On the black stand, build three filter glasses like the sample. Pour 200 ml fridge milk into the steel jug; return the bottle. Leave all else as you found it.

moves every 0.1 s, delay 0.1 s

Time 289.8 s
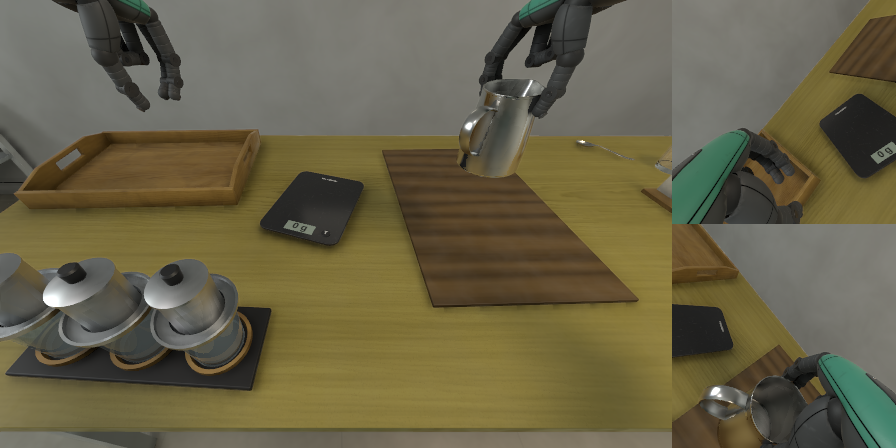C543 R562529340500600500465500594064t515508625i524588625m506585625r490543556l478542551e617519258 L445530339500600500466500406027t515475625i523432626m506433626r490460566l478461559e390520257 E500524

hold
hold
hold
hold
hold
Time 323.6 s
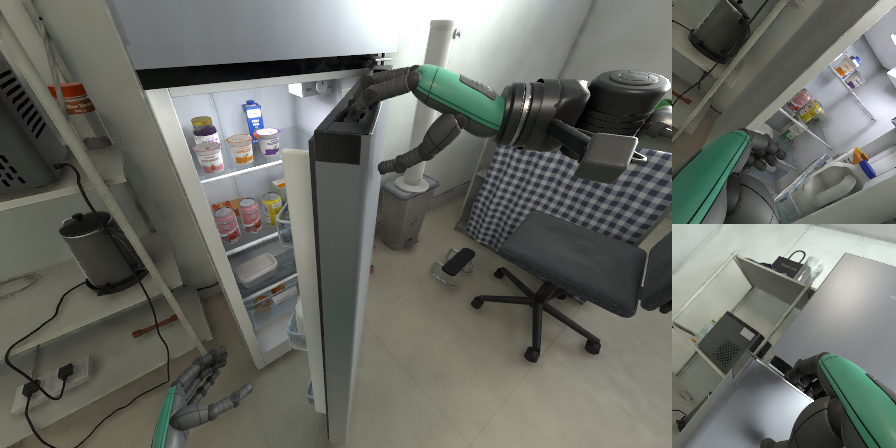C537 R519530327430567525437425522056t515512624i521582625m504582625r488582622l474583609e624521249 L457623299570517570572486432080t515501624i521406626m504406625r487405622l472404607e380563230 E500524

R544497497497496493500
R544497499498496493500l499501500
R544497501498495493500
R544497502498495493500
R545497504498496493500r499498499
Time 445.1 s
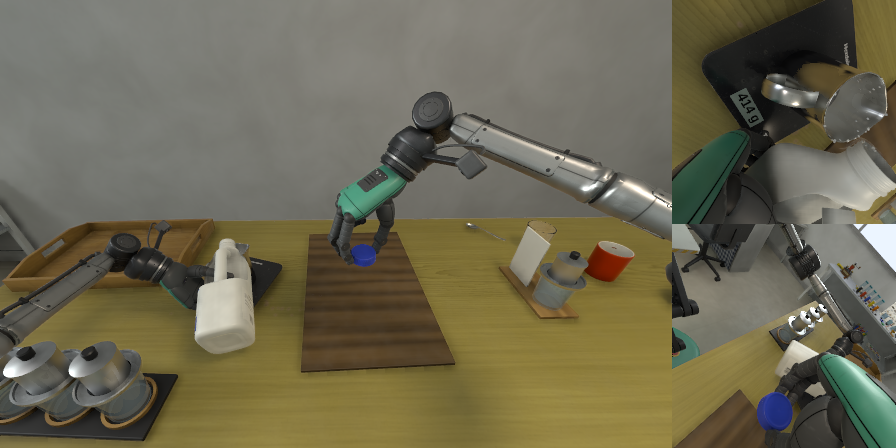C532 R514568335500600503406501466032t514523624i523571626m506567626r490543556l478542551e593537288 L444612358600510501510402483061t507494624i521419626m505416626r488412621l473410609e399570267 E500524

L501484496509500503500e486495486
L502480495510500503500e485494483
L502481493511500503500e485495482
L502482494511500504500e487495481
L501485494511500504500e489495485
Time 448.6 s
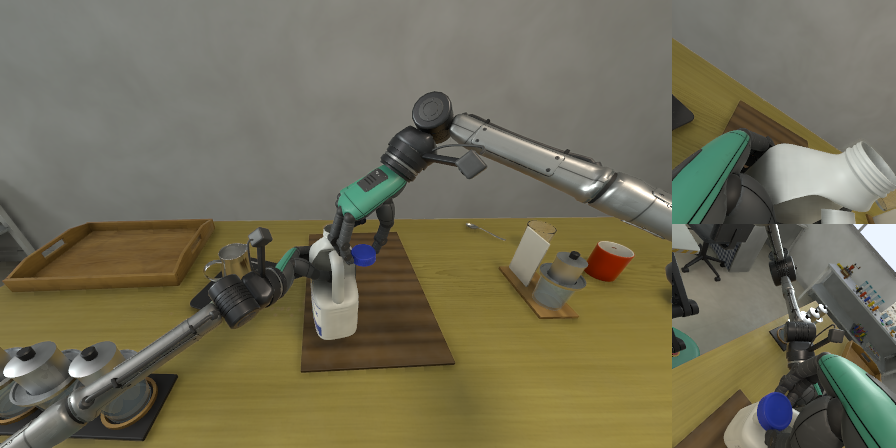C532 R514568335500600503406501466032t514523624i523571626m506567626r490543556l478542551e593537288 L502596356591529528533486407061t507494624i521419626m504417626r488413621l473410609e408590259 E500524

R487498508 L499511500502500501500
R477498515 L499508500
R470498520 L500507499
R467498522t504529491i498482495m500488495 L500506499
R468497522t504532489i498480494m500486494e458492510 L500505499
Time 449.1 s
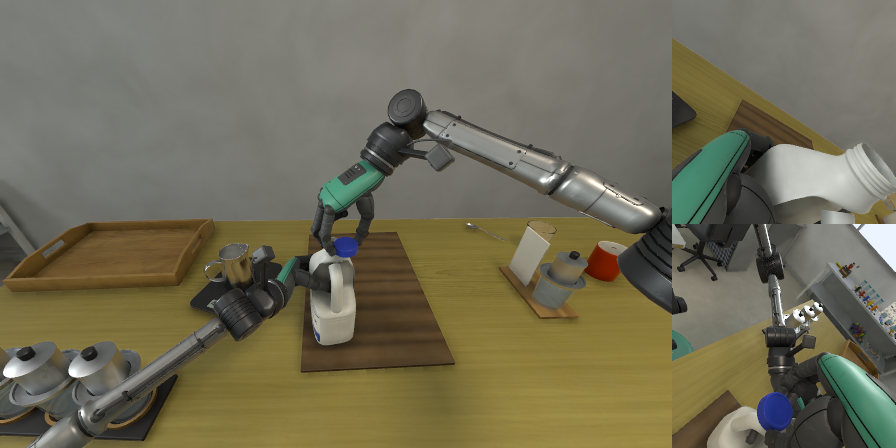C532 R503568342500600502406500466032t514523624i523571626m506567626r490543556l478542551e578536294 L501603357591530529533489406061t506494623i520419626m504417626r488413622l473410609e410592257 E500524

R474497517t504535487i498478494m500485494e464492507 Le499499500
R482498511t504537485i497477493m500484493e473495504 L500501498
R492498506t504534487i497479494m500486494
R498499502t504530490i497480494m499487495 L500500499499500500500
Rt503525492i497483495m499490496 Lt507457492i500526495m500518496l500502501
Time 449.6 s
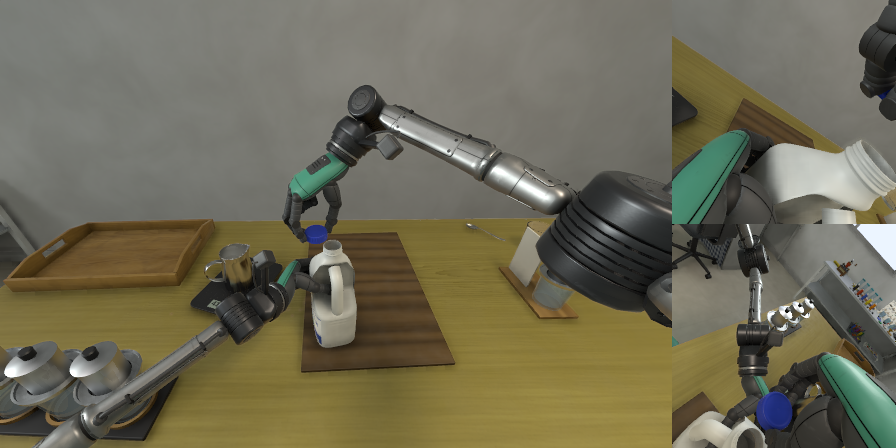C532 R493567349500600503406501466031t515523624i524571626m507567625r490543556l478542551e566534296 L501604357591529529533489406061t507495624i521419626m504417626r488413622l473411609e410592257 E500524

hold
Rt503525493i497483496
Ri498484496 Lt506457492i499525495l500501500
R500500501
hold
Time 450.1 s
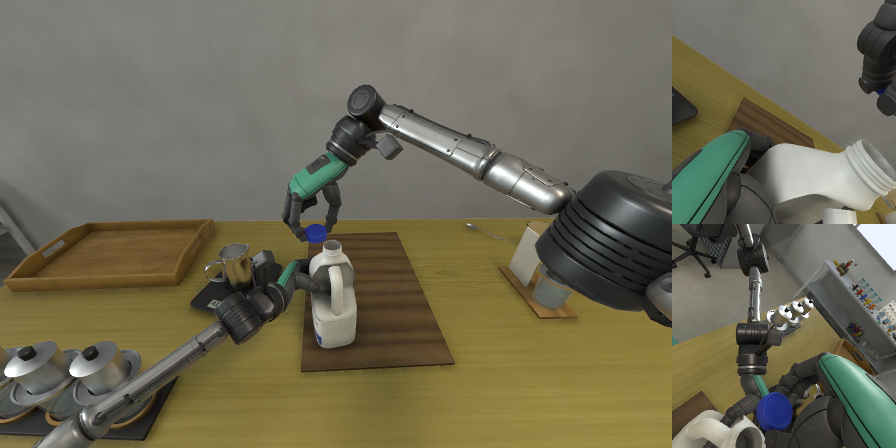C532 R493567349500600503406501466032t514522624i524571626m506567625r490543556l478542551e566534296 L501604357591529528533489406061t508495624i522420626m504417626r488414622l473410609e410592257 E500524

Lt505457492m501517496l501502501
Rt504527492i497483496
R500499500
Ll500501500
R502501501
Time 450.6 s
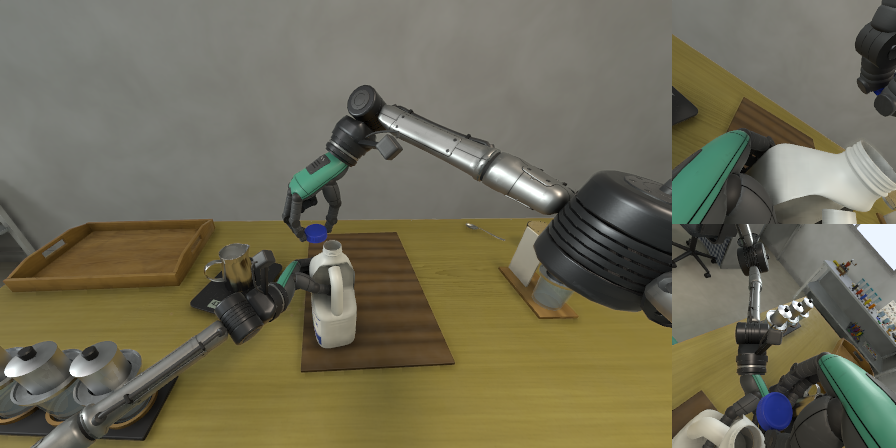C532 R493567350500600503406501466032t515522624i524571626m506567625r490543556l478542551e565534296 L501604357591529528533489406061t507495624i521420626m505417626r488414622l473410609e410592257 E500524

R505504502
R510508503 Lt505457492r501504500l500502501
R514510504
R515510505
R512509504 Lt504457492l500501500
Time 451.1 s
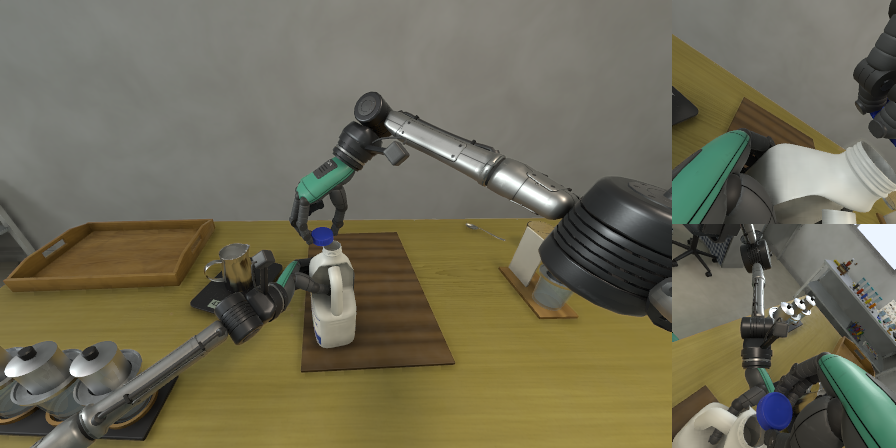C532 R497571351500600503406501466032t515522624i524571626m506567625r490543556l478542551e568536296 L501604357591529528533489406061t507495624i522420626m505417626r489413622l473409609e409592257 E500524

R508507502 L501500500
R504506501
R501506500
R500506500
R500506500
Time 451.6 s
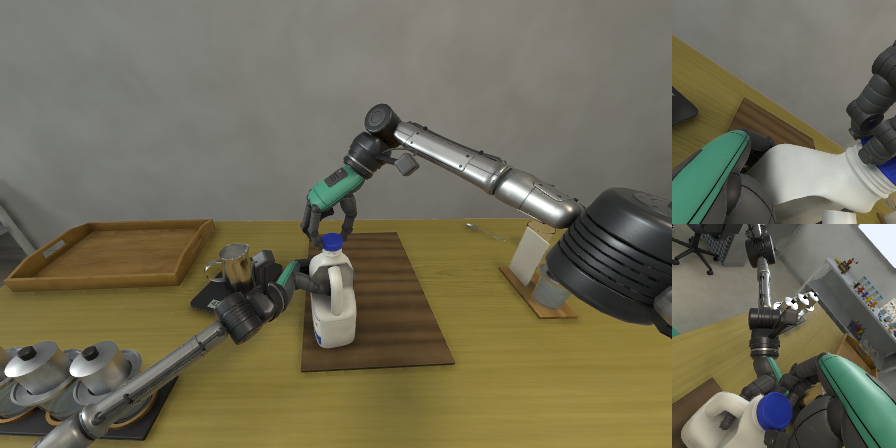C532 R500575352499600503406501466032t515522624i524571626m506567625r490543556l478542551e570538296 L501604357591530528533489406061t507495623i522420626m505418626r489414622l473409609e410592257 E500524

R500507500t503531490i497481494m501489496
R500506499t503534488i497479493m500487495
R500502500t503537486i497477493m500486495
Rt503538485
hold
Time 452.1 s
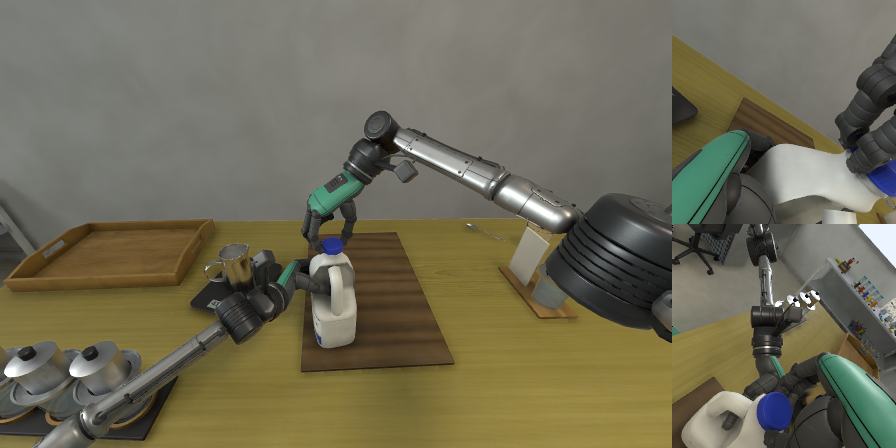C532 R500577352499600503406500466031t515522624i524571626m506566625r490543556l478542551e570539296 L501604357591530528533489406061t507495624i522420626m505418626r489414622l473409609e409592257 E500524

Rt503537486 Lt503456491l501501500
R499502500500504500500t503535487i497478493
R499502500500511500500
R500502501500523500500t504533488i497479494m500488495e526498494
R500502501500535501500
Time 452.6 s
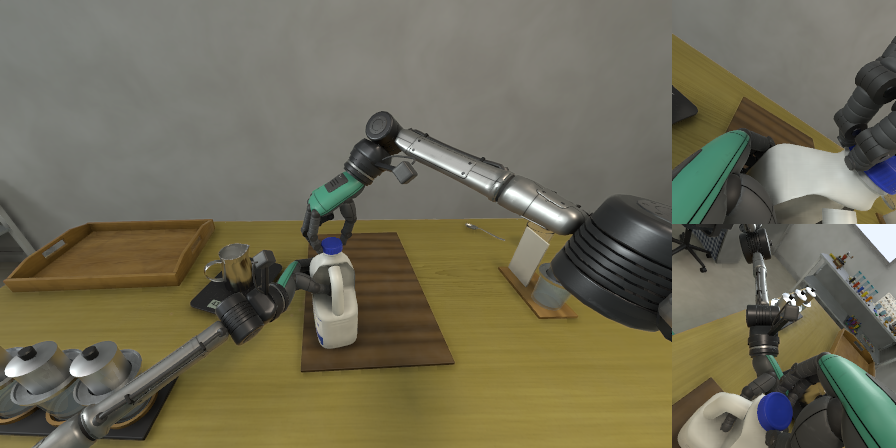C532 R500576352500600503403500477031t513522624i524570626m506566625r490543556l478542551e575539295 L501604357591529528533488406061t508495624i522420626m505418626r489414622l473410609e410592257 E500524

R500503500500543502500t505532489i497481494m500489495 Lt501456491m500516496l502500500
R499503500500546502500t505531490e532485488
R499503500500546502500m500489496
R498503500500546502500t507532489
R498503501500546502500t507533489m500488496
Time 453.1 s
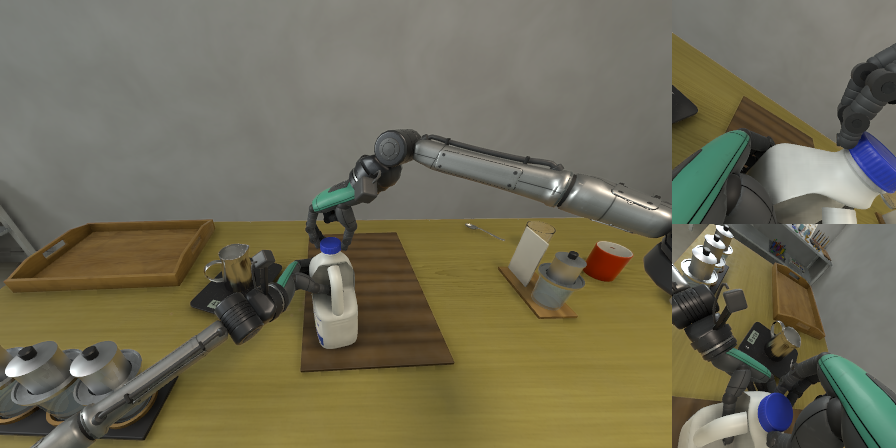C532 R500577352500600503415499552031t512522624i524570625m506566625r490543556l478542551e590531290 L501604357591529528533488406061t507495624i522420626m505418626r489414622l474410609e409592257 E500524

R498502501500546502500t508534488
R498502501500546502500
R497503501501546502500e476483506
R497503501501547502500
R498503501501547502500t510534488m500488495
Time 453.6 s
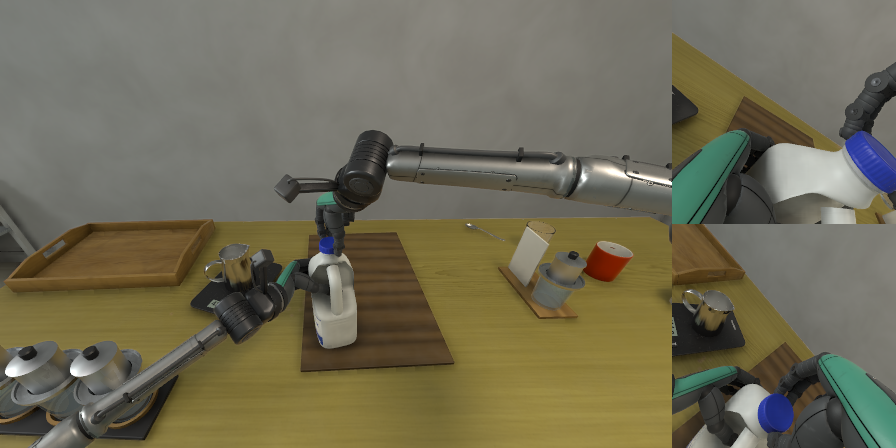C532 R500577352500600503481497598031t511522624i524569625m506566625r490543556l478542551e581522291 L501604357592529528533488406061t508495624i521420626m505418626r489414622l474410609e409592258 E500524

R498503502501546501500 Lt500457491l499500500
R498503502500546501500e456496508
R498504502500541501500t511535488i497481494
R498504502501530500500
R499504502501518500500t512537487i497480494m499487495
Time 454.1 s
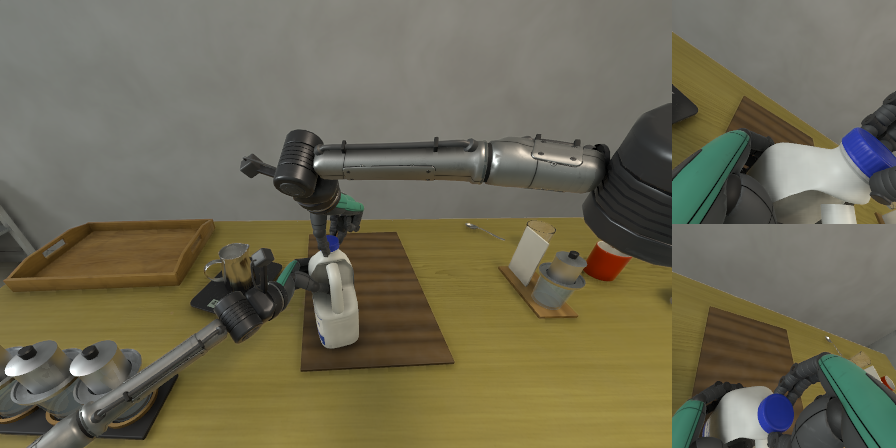C532 R500576352500600503556498583031t512522624i524569625m506566625r490543556l478542551e563521294 L501603357592529528533487406061t509495624i521420626m504418626r489415622l474411609e409592258 E500524

Lt497457491
R499504502500502500500t510537486
R499504502t509538486
hold
Rt504520495i499489497m500494498 Lt495457490r500503499
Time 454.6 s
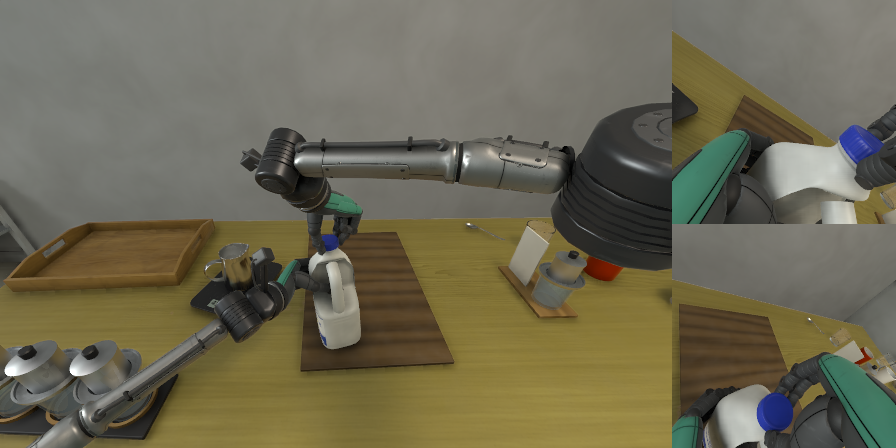C532 R500576352500600503564498577031t515522624i523570626m505565624r490543556l478542551e561521295 L501603357592529528533487406061t509495624i521419626m504418626r489415622l474411609e409592258 E500524

Rt499500500i500499500m500499500 Ll499500500
Rt500499500i500501500m500501500
Rt500499500i500502500m500502500
Rt501499500i500503500m500503500 Lt494457490r500503500
Rt501499500i500503500m500503501
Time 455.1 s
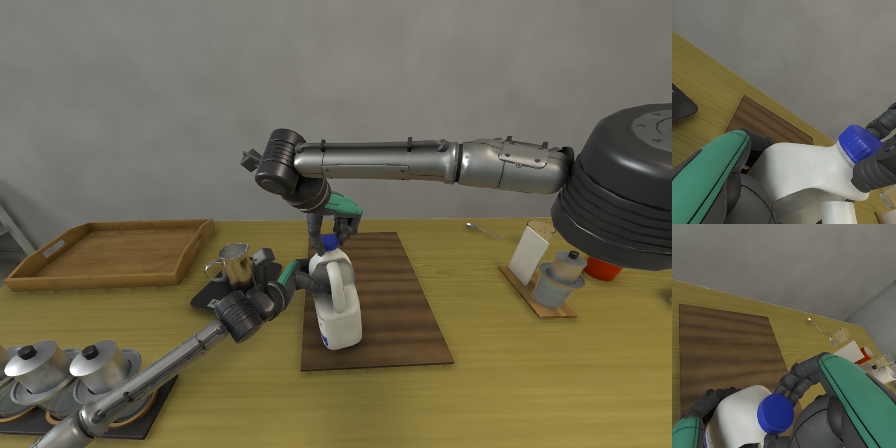C532 R500576352500600503564498577036t514518624i524571626m505567624r490543556l478542551e561521295 L502603357592529528533487406061t509495624i521420626m504418626r489415621l473413610e409592258 E500524

Rt501495500i500508500m501510501r500498503l501498502
Rt502495500i500506500m501512501r500497504l501497503
Rm501511500r500498507l501498505
Rt501499500m501504500
Rt500501500m501500500r500499504l500500502
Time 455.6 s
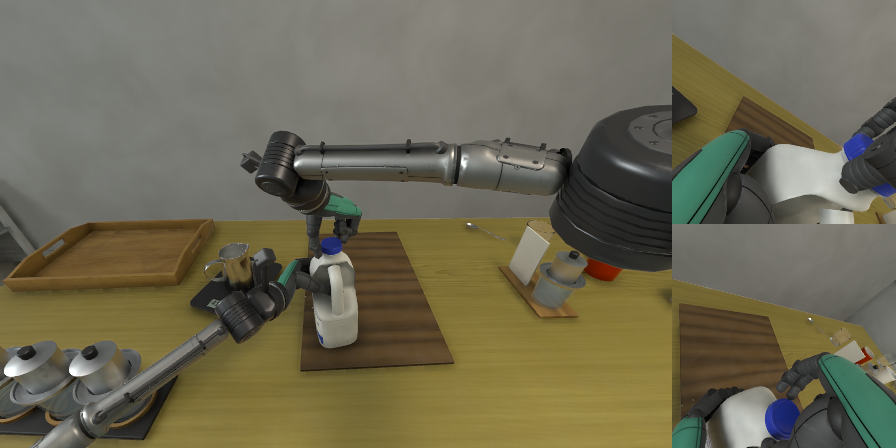C532 R500577352500600503564498577053t515512624i524579626m506581625r490540561l479539555e561521294 L502603357591530528533488406060t505495623i521420626m505418626r489414621l474410609e409592257 E500524

Rm500498500r500500502l500500502
Rr500500502
Rr500500502 Lt500457491i500524495l498502501
R500500501500496500500r500500502l501500502
R500500501500489500500
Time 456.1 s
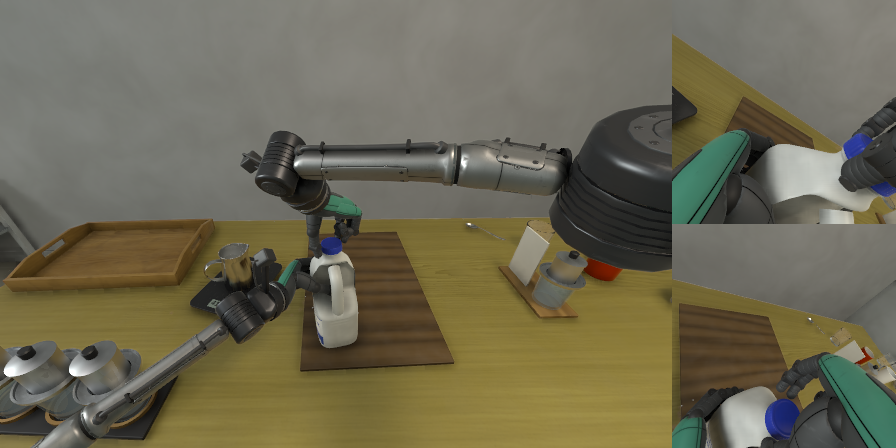C532 R500577352500600503564498576051t515514624i524579626m506579625r490540565l478539558e561521294 L502603357591529528533488406060t505495623i521420626m505418626r489414621l474410609e410592257 E500524

R500500500500477499500
R500500500500463499500l500500501e535498495
R500500500500455499500
R500500500500453499500e541503491 Lt502457492
R500500500500452498500t499501500
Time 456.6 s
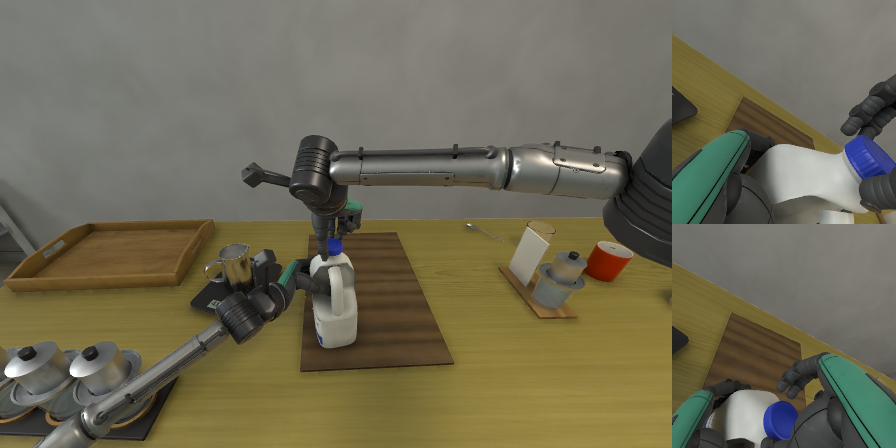C532 R500577352500600503511497599051t516513624i524579626m506579625r490540566l479539559e578522292 L502604357591530528533488406060t504494623i522420626m505418626r489414621l474410609e410592257 E500524

R500500500500452499500
R500500500500453499500e526514493
R501500501500454499500t499502500
R500500501500454499500
R500500502500454499500
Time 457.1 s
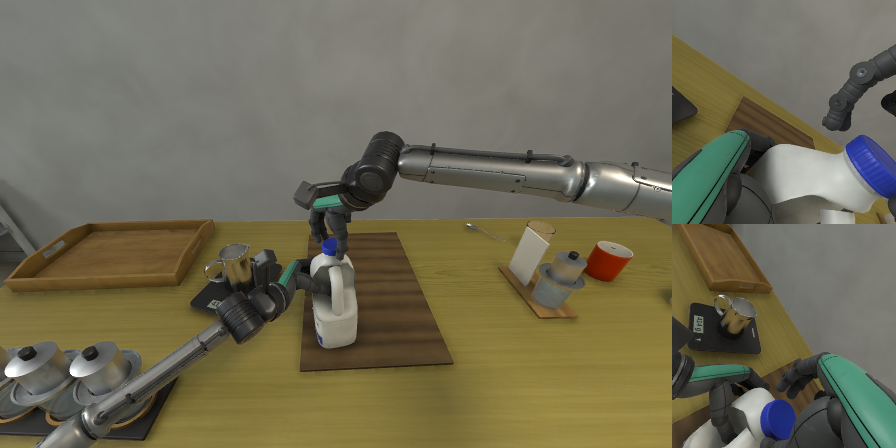C532 R500577352501600503432498573051t515513624i524579626m506579625r490540566l479539560e590529289 L502604357591530528533488406060t505495623i522420626m505418626r489414621l474410609e410592257 E500524

R500500502500454499500t499502500 Lt503457492r499504500
R499500501499454499500
R499500500500457499500e474513511
R499500500500467500500t500499500
R499500500500479500500t500499500
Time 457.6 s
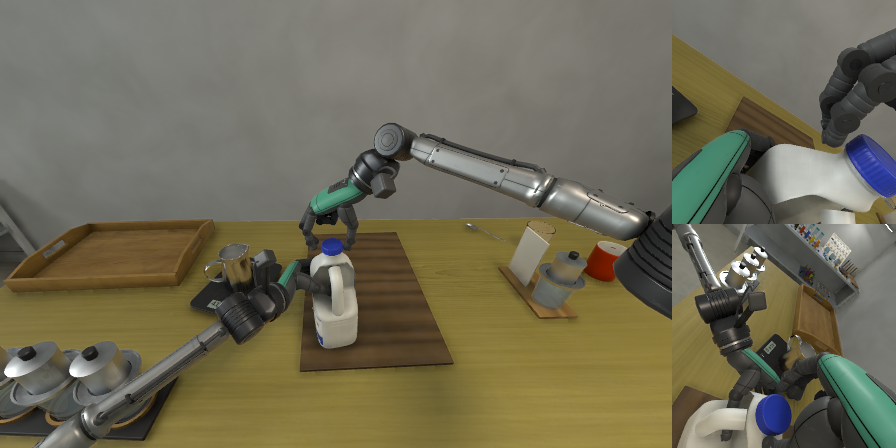C532 R500577352500600503400500501049t515515624i524579626m506579625r490540566l479539560e580538294 L502603357591530528533488406061t505495623i522421626m505418626r489414621l473410609e410592257 E500524

R500500500500490500500
R500500500
R500500500
hold
hold
